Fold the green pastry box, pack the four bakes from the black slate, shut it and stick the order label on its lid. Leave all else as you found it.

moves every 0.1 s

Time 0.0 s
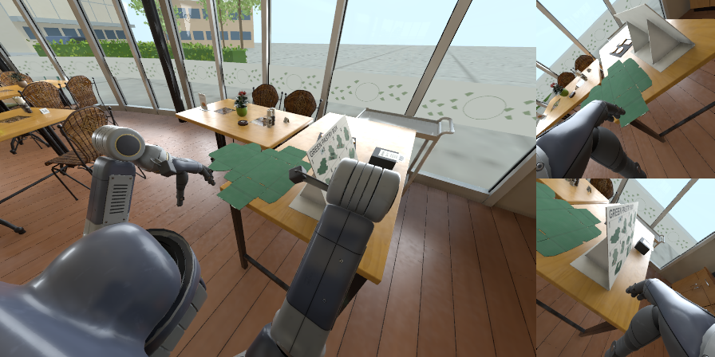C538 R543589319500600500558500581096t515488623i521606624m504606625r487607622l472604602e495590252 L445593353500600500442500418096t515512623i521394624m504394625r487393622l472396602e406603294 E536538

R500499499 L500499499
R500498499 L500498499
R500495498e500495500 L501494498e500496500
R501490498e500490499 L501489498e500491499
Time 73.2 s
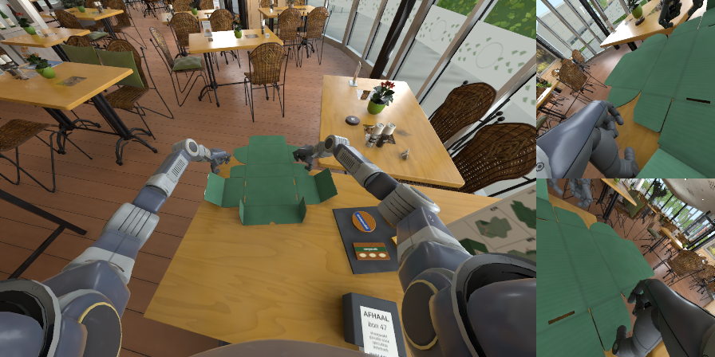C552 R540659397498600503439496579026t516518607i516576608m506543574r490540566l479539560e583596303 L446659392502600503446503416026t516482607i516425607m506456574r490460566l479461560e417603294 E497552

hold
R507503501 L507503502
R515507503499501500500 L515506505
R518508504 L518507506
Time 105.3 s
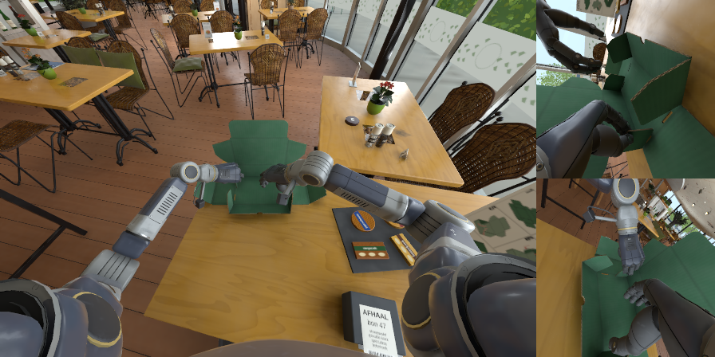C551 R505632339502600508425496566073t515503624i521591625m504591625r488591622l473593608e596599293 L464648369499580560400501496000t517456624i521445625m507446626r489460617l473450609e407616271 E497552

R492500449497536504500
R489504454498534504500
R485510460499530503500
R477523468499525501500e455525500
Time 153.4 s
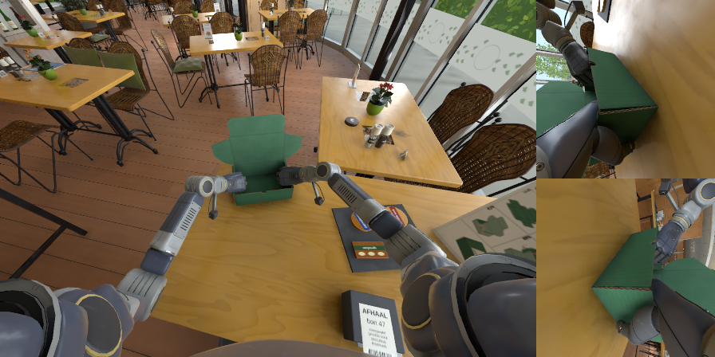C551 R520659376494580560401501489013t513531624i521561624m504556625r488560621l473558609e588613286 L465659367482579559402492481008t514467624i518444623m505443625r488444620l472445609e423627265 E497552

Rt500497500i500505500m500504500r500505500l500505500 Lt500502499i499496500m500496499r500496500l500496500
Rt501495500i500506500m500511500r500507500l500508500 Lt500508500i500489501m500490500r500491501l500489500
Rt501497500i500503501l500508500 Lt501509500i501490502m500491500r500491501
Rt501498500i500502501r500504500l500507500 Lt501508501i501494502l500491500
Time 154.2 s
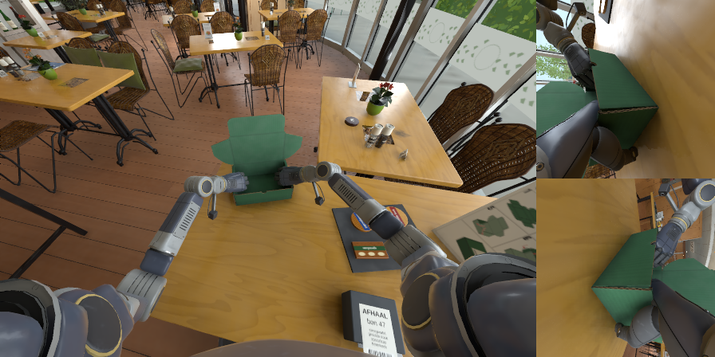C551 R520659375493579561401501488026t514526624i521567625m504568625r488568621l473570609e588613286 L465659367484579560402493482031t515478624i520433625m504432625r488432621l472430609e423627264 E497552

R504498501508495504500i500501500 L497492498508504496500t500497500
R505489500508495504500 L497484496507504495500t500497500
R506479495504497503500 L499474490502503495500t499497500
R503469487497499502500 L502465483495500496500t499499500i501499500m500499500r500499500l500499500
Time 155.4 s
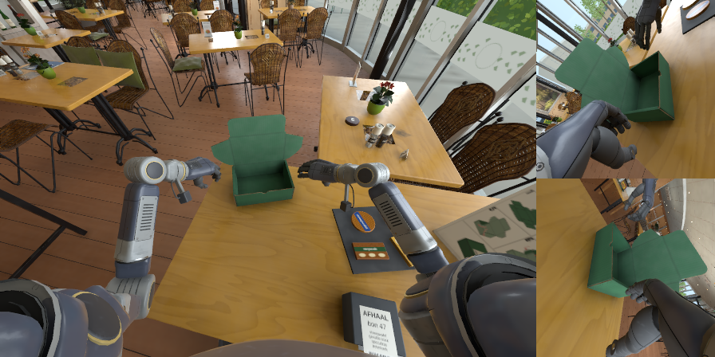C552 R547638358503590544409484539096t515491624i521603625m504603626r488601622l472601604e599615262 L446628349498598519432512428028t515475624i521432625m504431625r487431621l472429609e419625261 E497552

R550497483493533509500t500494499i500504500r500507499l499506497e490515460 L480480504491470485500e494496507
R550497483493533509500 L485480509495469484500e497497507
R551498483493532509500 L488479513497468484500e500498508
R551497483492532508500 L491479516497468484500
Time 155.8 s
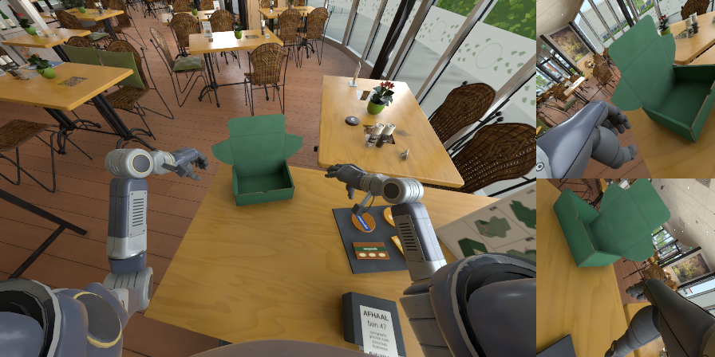C552 R570636350509595531443480579096t515488623i521605625m504606625r488606622l472604602e593622245 L440618354515598514477517404028t515475624i521432625m504431625r487431621l472429609e417624264 E497552

R551497483492533508500 L493480516497470485500
R552498483493533509500 L494483514497474487500
R552497483493532509500 L495489509499483491500
R551497483492532509500e503498498 L498495503500493497500
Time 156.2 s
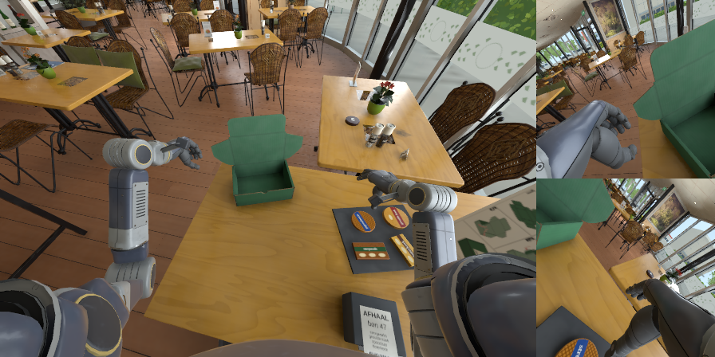C552 R593635342506599516491485598096t515488623i521605625m504606625r488606622l472605602e587624240 L438612359526595517511515402028t515475624i521432625m504431625r487431621l472429609e418622270 E497552

R548498484492533509500e507496502
R541500486493533509500e507496506 L501500499500500500500
R536504488494527507500
R536509489496517504500
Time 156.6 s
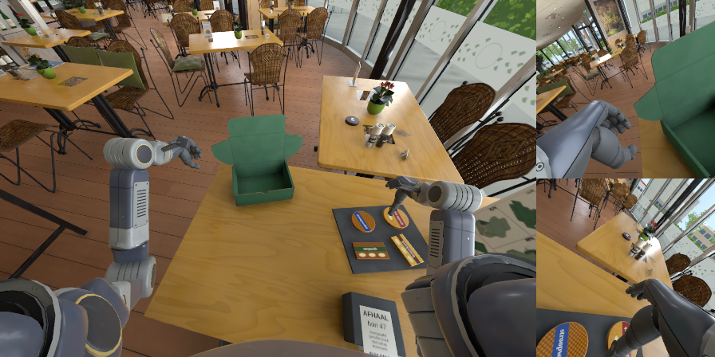C552 R611636336498600505536496593096t515488623i521605625m504606625r488606622l472605602e590623241 L438612359526595517512514402028t515475624i521432625m504431625r487431621l472429609e418622270 E497552

R533516489498508502500e489506503
R528525490e475514506
R521528492e475513507
R515523494e484508503 L499500499
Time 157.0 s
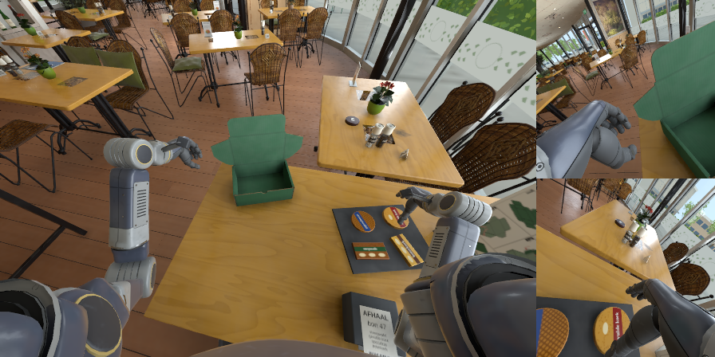C552 R623647332497600504540498592096t515488623i521605625m504606625r488606622l472605602e582627243 L438612359526595517512514402028t515475624i521432625m504431625r487431621l472429609e418622270 E497552

R508514497e492503501
R503505498e497501500
hold
hold
hold
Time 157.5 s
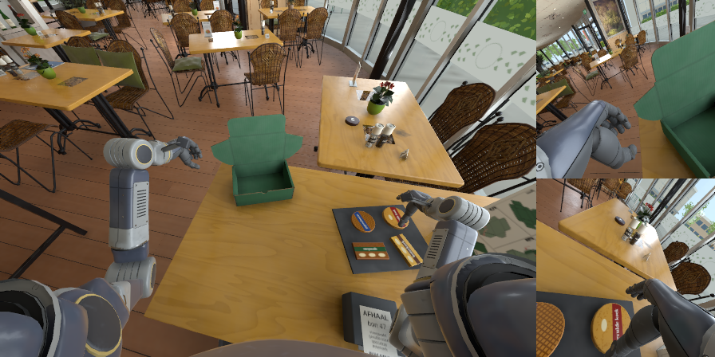C552 R624649331497600504540498592096t515488623i521605625m504606625r488606622l472605602e580628243 L438612359526595517512514402028t515475624i521432625m504431625r487431621l472429609e418622270 E497552

hold
hold
L499499498
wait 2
R499501499 L499500499
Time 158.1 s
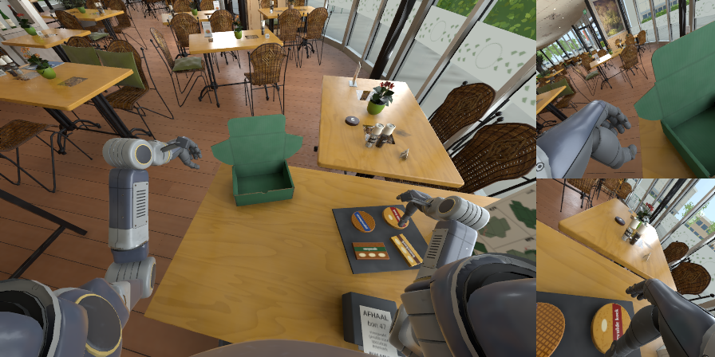C552 R624649331498600504540498592096t515488623i521605625m504606625r488606622l472605602e580628243 L438612359526595517512514402028t515475624i521432625m504431625r487431621l472429609e418622270 E497552

R497508496498500498500
R496516494496501497500
R497519495e483506503
R498519497e484505504
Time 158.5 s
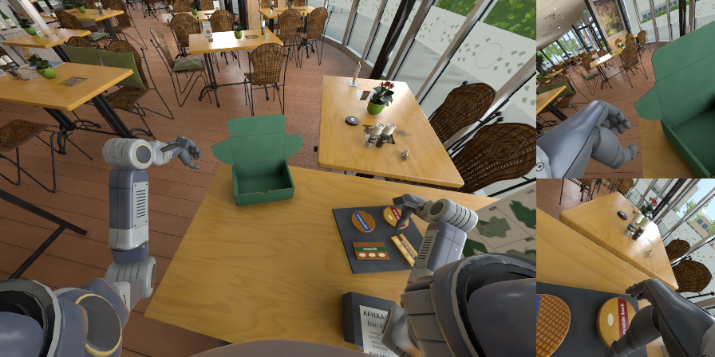C552 R623654330500600500540500591096t515488623i521605625m504606625r488606622l472605602e575630244 L438612359526595517512514402028t515475624i521432625m504431625r487431621l472429609e418622270 E497552

R499512499
hold
hold
Rt500506502i500496501m500496500r500496500l500497502
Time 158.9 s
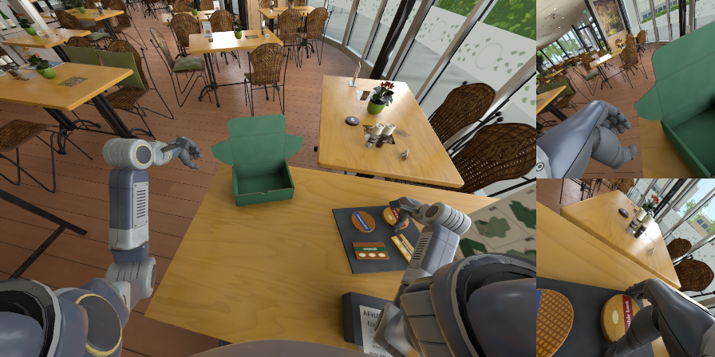C552 R623659330500600500540500591096t515488623i521605625m504606625r488606622l472605602e573631244 L438612359526595517512514402028t515475624i521432625m504431625r487431621l472429609e418622270 E497552

Ri500495501m500495500r500495500
Rt500506501m500495500l500496502
Rt500504500m500495500r500496500l500496502
Rt500501500i501506498m500495500r500495500
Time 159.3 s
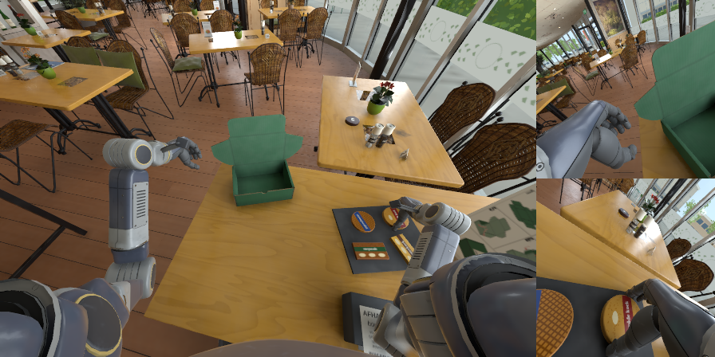C552 R623659330500600500541500591089t515494624i520596627m504600625r488601622l472600605e573631244 L438612359526595517512514402028t515475624i521432625m504431625r487431621l472429609e418622270 E497552

Rt500498500i501507498m500495500l501500500
Rm500495500r500495500l500499500
Rm500495500r500495500
Ri500504499m500495500r500495500l499500500
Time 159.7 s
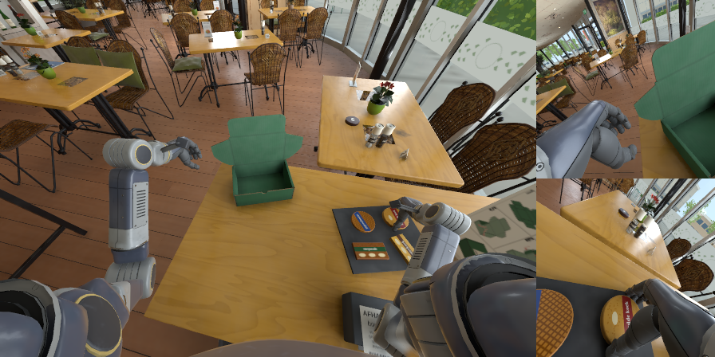C552 R623659330500600500541500591091t515492624i521601626m504594625r488594622l472598605e573631244 L438612359526595517512514402028t515475624i521432625m504431625r487431621l472429609e418622270 E497552

Rt500504501i500502500m500499500r499500500l500497502
Rt500510502i500498500
Rt500516503i500494502m500498500r500502500
Rm500495500
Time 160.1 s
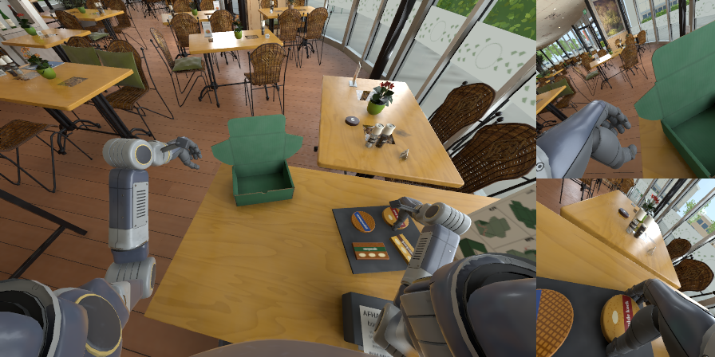C552 R623659330500600500541500591085t515497625i521597627m504596625r487594622l472595607e573631244 L438612359526595517512514402028t515475624i521432625m504431625r487431621l472429609e418622270 E497552

Rt500510502i500498501m500492500
Rm501491500
hold
Rt499510501
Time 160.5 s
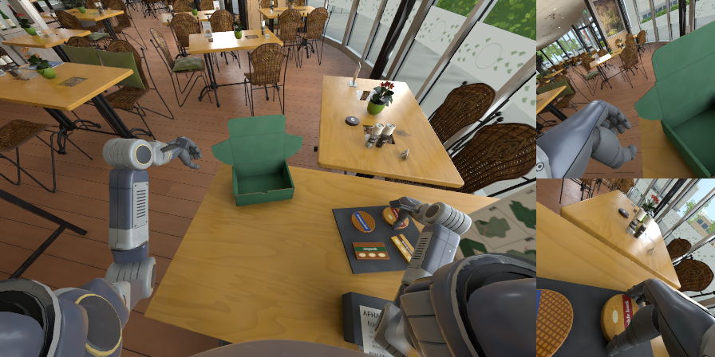C552 R623658330500600500541500591084t515497626i521596627m504595625r488594622l472595607e573631244 L438612359526595517512514402028t515475624i521432625m504431625r487431621l472429609e418622270 E497552

hold
R500499499
R500498499
hold
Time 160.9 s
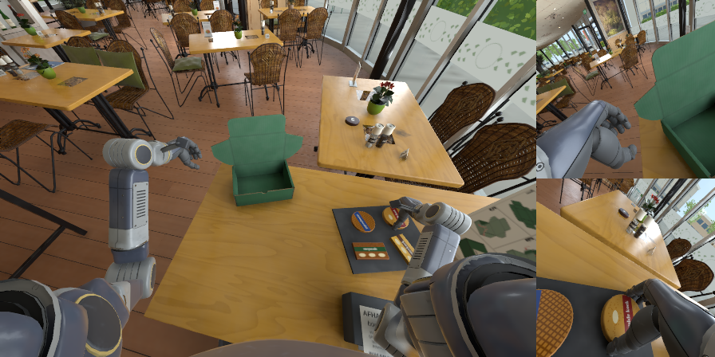C552 R623658330500600500540500591084t515497625i521596627m504595625r488594622l472595607e573631244 L438612359526595517512514402028t515475624i521432625m504431625r487431621l472429609e418622270 E497552

hold
hold
R500487499
R500473499
R499460499
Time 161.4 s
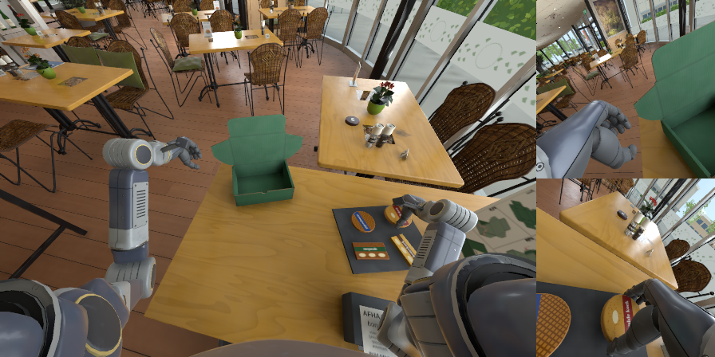C552 R623654330500600500541500591084t515497625i521596627m504595625r488594622l472595607e576630244 L438612359526595517512514402028t515475624i521432625m504431625r487431621l472429609e418622270 E497552

R498452500
R491451501
R481456504499499500500e525489509
R465468508499496500500e516492510
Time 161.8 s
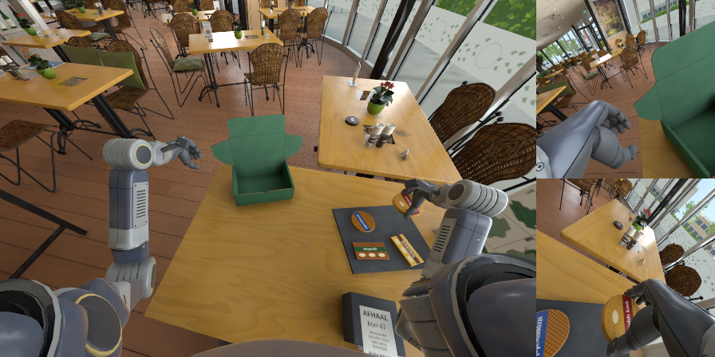C552 R620634330500600500540500591084t515497625i521596627m504595625r488594622l472595607e586625248 L438612359526595517512514402028t515475624i521432625m504431625r487431621l472429609e418622270 E497552

R451481511500492501500e504498511
R443491514500491501500e495502511
R439497515500492500500e493503512
R438500515500492500500e494502513
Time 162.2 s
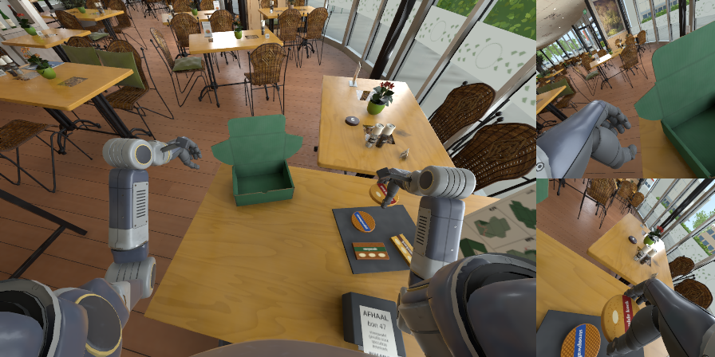C552 R595627337500600500529500596084t515497625i521596627m504595625r488594622l472595607e585626253 L438612359526595517512514402028t515475624i521432625m504431625r487431621l472429609e418622270 E497552

R439500514500492500500e496500516
R439499514500492500500e497498520
R439499515500492501500e498496524
R439499515500492501500e499494528
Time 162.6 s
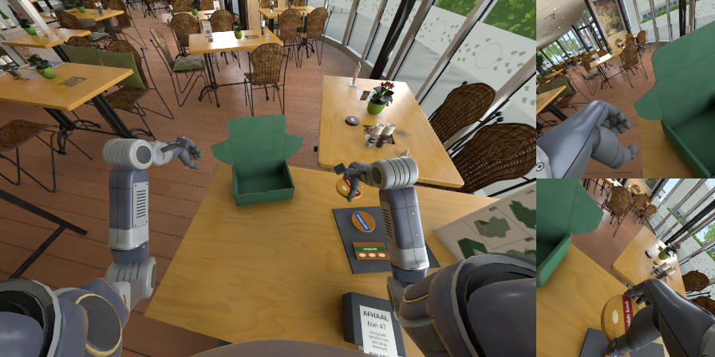C552 R567627344500600499517501599084t515497625i521596627m504595625r488594622l472595607e584625261 L438612359526595517512514402028t515475624i521432625m504431625r487431621l472429609e418622269 E497552

R439500515501492500500e498493532
R438500515501492500500t501510502i499499500m500492500r500499500e495491535
R438499514500492501500e491488538
R439499514500492501500e487487538
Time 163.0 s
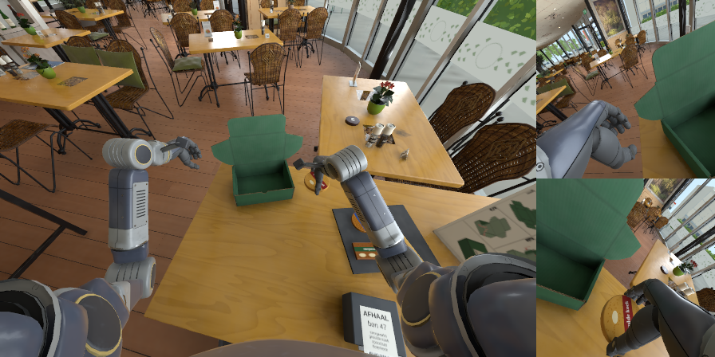C552 R540627351500600499505501600084t515496625i521595627m504594626r488594622l472595607e582620277 L438612359526595517512514402028t515475624i521432625m504431625r487431621l472429609e418622269 E497552

R439499515501492500500e482486538
R439499515501492500500e478484537
R439499514500492501500e474483535
R439500514500491501500e471483532
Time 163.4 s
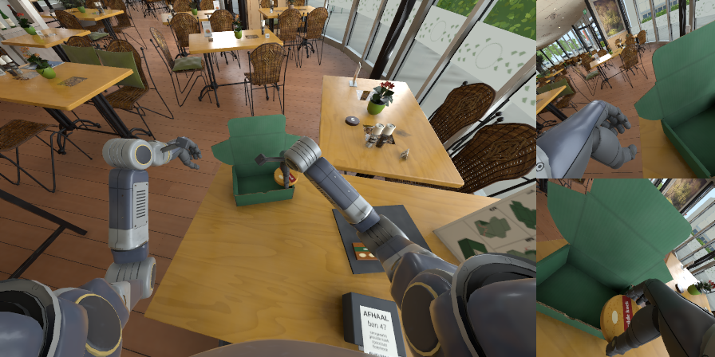C552 R512628358501600499492501600084t516496625i521595627m503594626r488593622l472595607e572613294 L438612359526595517512514402028t515475624i521432625m504431625r487431621l472429609e418622269 E497552

R440501514501491501500t498511502e468483528
R444504512501495501500e467484522
R451506510
R464506506
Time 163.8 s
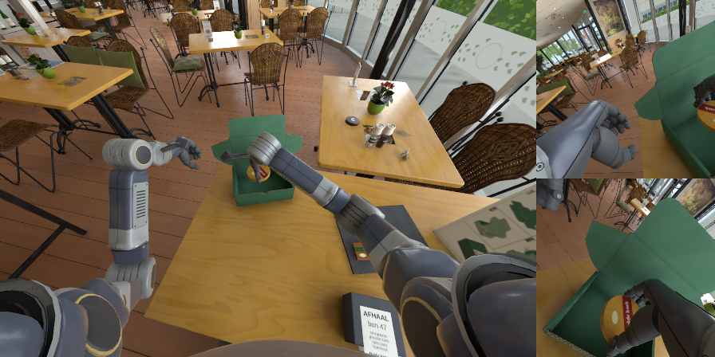C552 R487630363500600499484501599084t515496625i521595627m503594626r488593622l472595607e557606304 L438612359526595517512514402028t515475624i521432625m504431625r487431621l472429609e418622269 E497552

R478505503
R491502502
R499500500
hold
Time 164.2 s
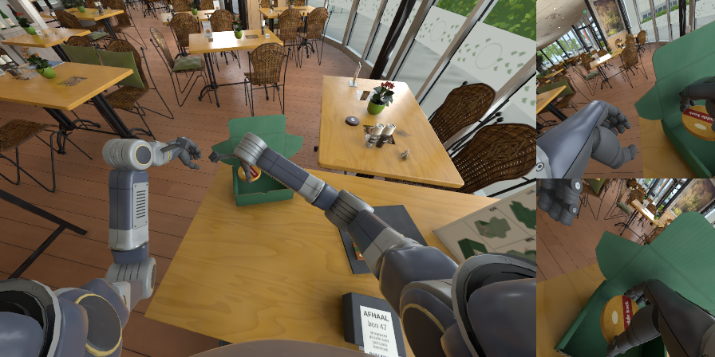C552 R480631365500600500484500599084t514496625i521595627m503594626r488593622l472595607e552605306 L438612359526595517512514402028t515475624i521432625m504431625r487431621l472429609e418622269 E497552

hold
R501500499
hold
R502500499
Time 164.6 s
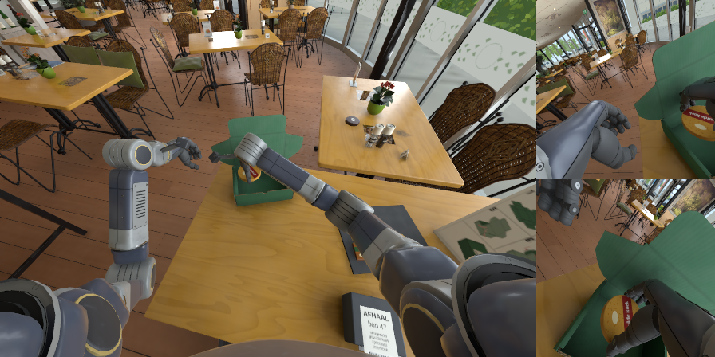C552 R481631365500600500484500599084t514496625i521595627m503594626r488593622l472595607e552605305 L438612359526595517512514402028t515475624i521432625m504431625r487431621l472429609e418622269 E497552

hold
hold
hold
R501509499
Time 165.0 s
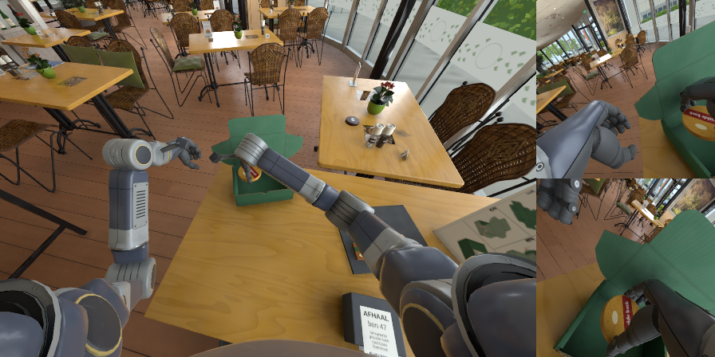C552 R481632365500600500484500599084t514496625i521595627m503594626r488593622l472595607e553605305 L438612359526595517512514402028t515475624i521432625m504431625r487431621l472429609e418622269 E497552

R501520499
R502527499
R502529499
R501531499e502508493
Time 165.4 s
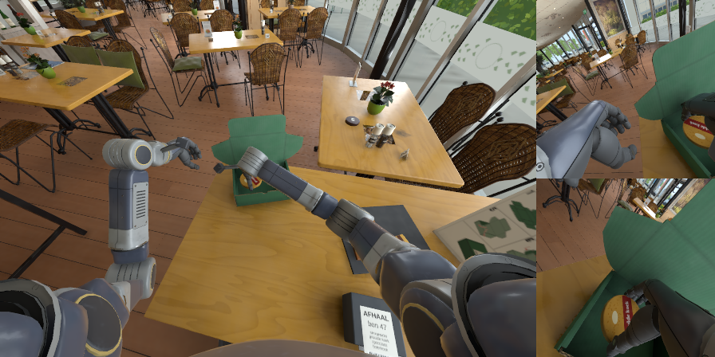C552 R481644365500600500484500599084t514496625i521595627m503594626r488593622l472595607e553609302 L438612359526595517512514402028t515475624i521432625m504431625r487431621l472429609e418622269 E497552

R500531499
R501527499
R501522499
R501518499
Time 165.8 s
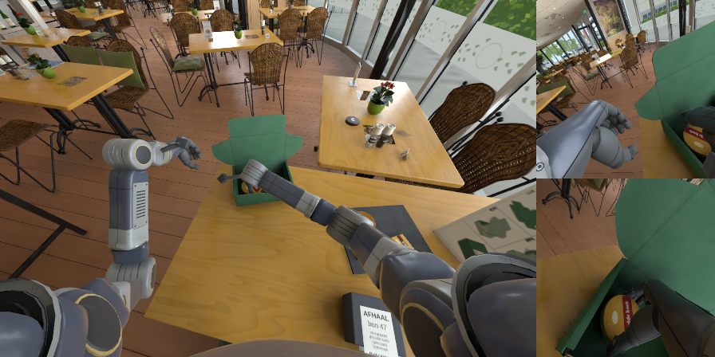C552 R481656365500600500484500599084t514496625i521595627m503594626r488593622l472595607e554613299 L438612359526595517512514402028t515475624i521432625m504431625r487431621l472429609e418622269 E497552

R500514499t499508501m501495500
R501507499t500502501m500498500
R501501499t500499500i500501500m500501500r500501500l500501500
Rt500498500i500502500m500502500r500503500l500502499
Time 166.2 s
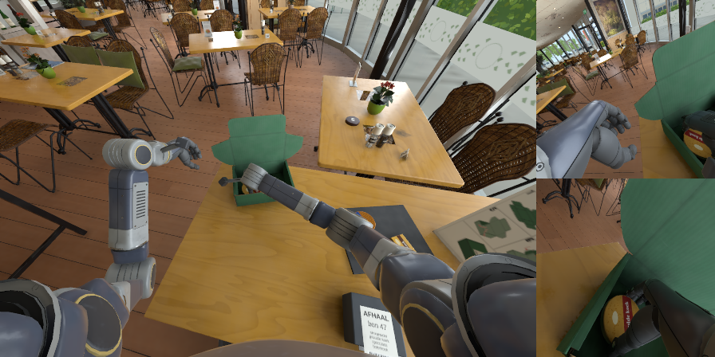C552 R481659365500600500484500599086t514494625i521595627m504595626r488593622l472595607e553614297 L438612359526595517512514402028t515475624i521432625m504431625r487431621l472429609e418622269 E497552

Rm500503500
Rm500502500
Rm500501500
hold
Rt500501500
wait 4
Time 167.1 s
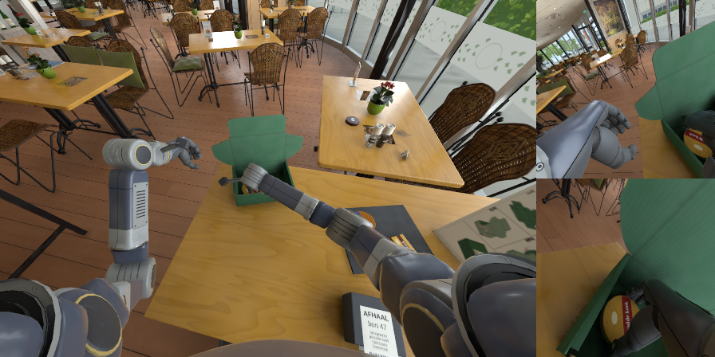C552 R481659365500600500484500599087t514494625i521595627m504597626r488596622l472595607e553614298 L438612359526595517512514402028t515475624i521432625m504431625r487431621l472429609e418622269 E497552

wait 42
R501498499
hold
hold
hold
hold
R500487499
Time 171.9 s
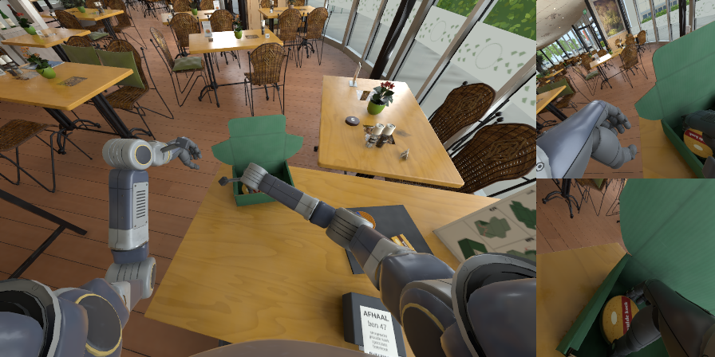C552 R481659365500600500484500599087t514494625i521595627m504597626r488596622l472595607e553614298 L438612359526595517512514402028t515475624i521432625m504431625r487431621l472429609e418622269 E497552

R500473499
R500461499t500499500i500504499m500505500r500505500l499505497e501488512
R501453499t500497500i500505499m500506500r500508500l499507496e501484515
R508452497t501497499i500506498e504486513
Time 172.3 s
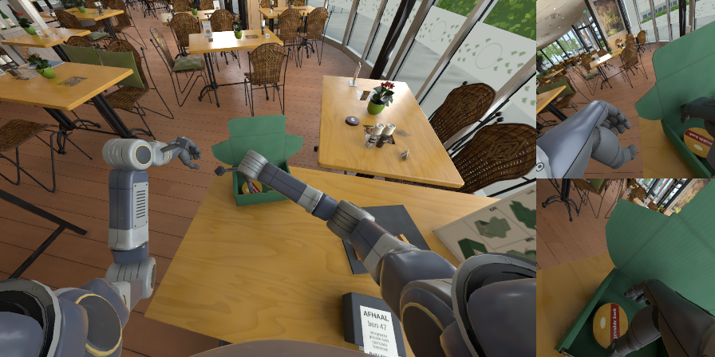C552 R481646365500600500484500599090t514493625i521597627m503600626r488599622l472597606e554609302 L438612359526595517512514402028t515475624i521432625m504431625r487431621l472429609e418622269 E497552

R517456494t501496499i500507498m500505500r500506500l500507497
R530467489500501500500t500497499l500506497
R542479485500502500500t500497499
R553491481499504500500
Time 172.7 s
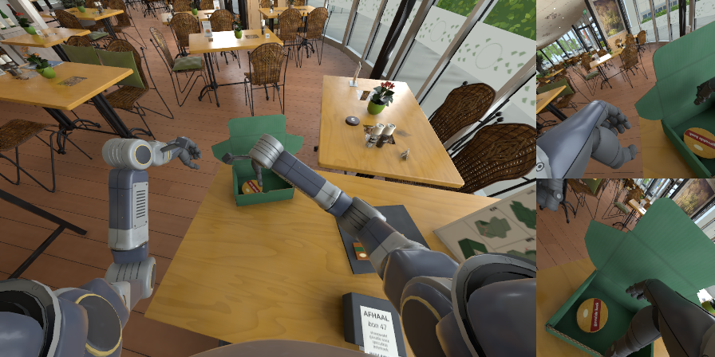C552 R493628360500600501486499599096t515489623i521605624m503606626r488607622l472604602e562609301 L438612359526595517512514402028t515475624i521432625m504431625r487431621l472429609e418622269 E497552

R559498479499506499500e534518472
R561501478500507499500i500501500e533518467
R561502477499506500500e529519462
R561502477499506500500e523519458
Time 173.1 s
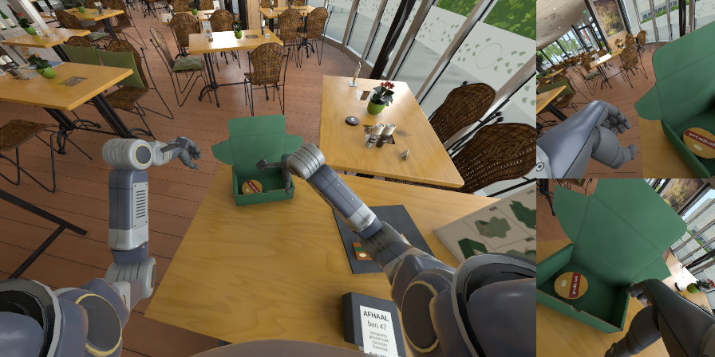C552 R519627351499600500495500600096t515488623i521605624m503606626r488607622l472604602e576618286 L438612359526595517512514402028t515475624i521432625m504431625r487431621l472429609e418622269 E497552

R560501478500506499500e518517456
R560501478500506499500e512515455
R560502477499506500500
R561502477499507500500
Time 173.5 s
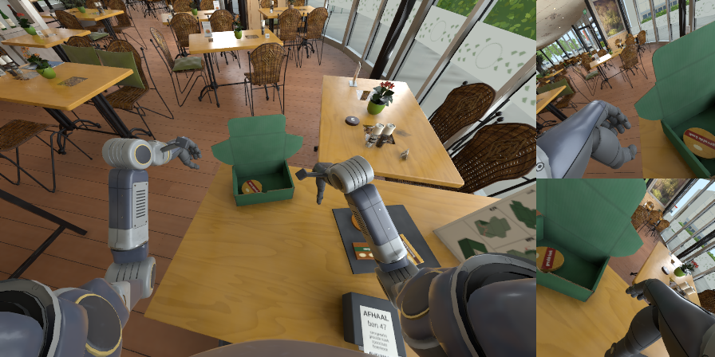C552 R546628342499600501504499600096t515488623i521605625m503606626r488607622l472604602e581625265 L438612359526595517512514402028t515475624i521432625m504431625r487431621l472429609e418622270 E497552

R560501478499507499500
R558502478499507499500
R555505479500507499500e489506471
R548509482500505500500e487505476
